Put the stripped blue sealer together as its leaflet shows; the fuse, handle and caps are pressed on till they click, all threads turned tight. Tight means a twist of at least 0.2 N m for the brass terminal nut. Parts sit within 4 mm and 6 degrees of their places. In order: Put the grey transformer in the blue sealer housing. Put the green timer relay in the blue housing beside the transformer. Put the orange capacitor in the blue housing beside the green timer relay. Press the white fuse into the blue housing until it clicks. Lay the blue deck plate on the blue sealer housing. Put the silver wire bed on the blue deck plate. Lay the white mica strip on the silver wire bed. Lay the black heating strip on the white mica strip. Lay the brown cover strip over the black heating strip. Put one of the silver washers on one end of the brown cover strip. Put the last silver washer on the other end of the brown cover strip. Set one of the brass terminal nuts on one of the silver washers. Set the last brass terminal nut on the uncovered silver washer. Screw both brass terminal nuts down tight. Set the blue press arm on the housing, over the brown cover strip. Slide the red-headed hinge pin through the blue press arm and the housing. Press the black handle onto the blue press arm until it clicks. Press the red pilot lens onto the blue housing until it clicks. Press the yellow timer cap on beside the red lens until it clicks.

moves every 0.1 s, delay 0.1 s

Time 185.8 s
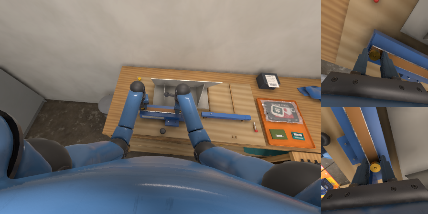C562 R530703351500600500515500599029e548646273 L471703356500600500599500517032e454648278

R501500495500449500500
R502500496500462500500
R501500498500477500490
R500500499499496500500
R499500501499514500500
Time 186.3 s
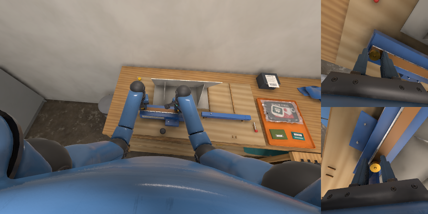C562 R530703349500600500441500581029e549647271 L471703356500600500599500517032e454648278

R499499503500533500500
R499499504501546500500
R499499505501552500500
R500499505500553500500
R501499505500553500494
